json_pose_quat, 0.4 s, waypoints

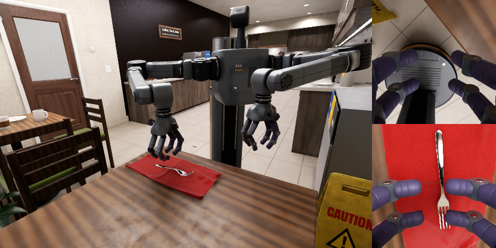R 398 -466 824, 1 0 -100, -70 71 0, 26, tips 22 -23 156, 22 23 156, -22 23 156, -22 -23 156. L 442 -80 858, 0 0 -100, 3 -100 0, 42, tips 22 31 176, 22 -31 176, -22 -31 176, -22 31 176. Camera 1090 -485 1194, -94 14 -32, 16 99 -4
{"right": {"position": [0.398, -0.466, 0.824], "rotation": [0.003, -0.379, 0.925, 0.000], "gripper": 0.026, "thumb": [0.022, -0.023, 0.156], "index": [0.022, 0.023, 0.156], "middle": [-0.022, 0.023, 0.156], "ring": [-0.022, -0.023, 0.156]}, "left": {"position": [0.442, -0.080, 0.858], "rotation": [0.002, -1.000, -0.017, 0.002], "gripper": 0.042, "thumb": [0.022, 0.031, 0.176], "index": [0.022, -0.031, 0.176], "middle": [-0.022, -0.031, 0.176], "ring": [-0.022, 0.031, 0.176]}}

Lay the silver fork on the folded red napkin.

{"right": {"position": [0.409, -0.481, 0.899], "rotation": [0.001, -0.380, 0.925, 0.000], "gripper": 0.027, "thumb": [0.022, -0.023, 0.157]}, "left": {"middle": [-0.022, -0.030, 0.176]}}
